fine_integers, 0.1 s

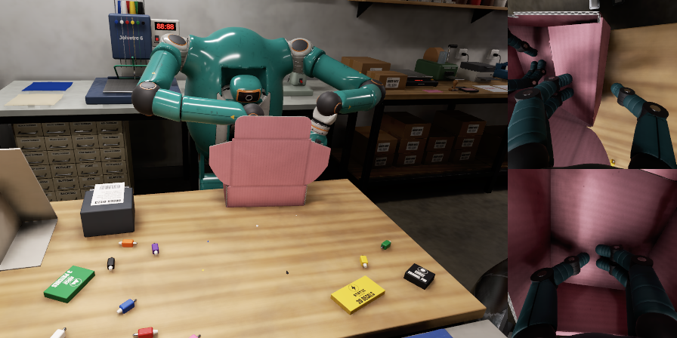R 405 -43 16, 3 0 -100, 99 14 3, 8, tips 0 -13 142, 12 13 144, -12 13 144. L 441 108 70, -2 -28 -96, 12 95 -28, 56, tips 0 37 145, 12 -37 147, -12 -36 147. Base. Camera 1390 -321 564, -87 26 -43, 26 96 5
40507,-4284,1631,20417,23555,340,804,0,-1252,14158,1151,1267,14381,-1151,1256,14389,44102,10814,7044,-1865,-31038,4456,5589,0,3652,14541,1151,-3698,14713,-1151,-3596,14692,0,0,0

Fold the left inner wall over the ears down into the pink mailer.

40529,-4489,518,20458,23504,243,2274,0,-2053,14556,1151,1965,14670,-1151,1951,14666,44220,10985,5109,-1901,-31375,1859,4466,0,2952,14441,1152,-2998,14613,-1151,-2996,14592,-2,7,1
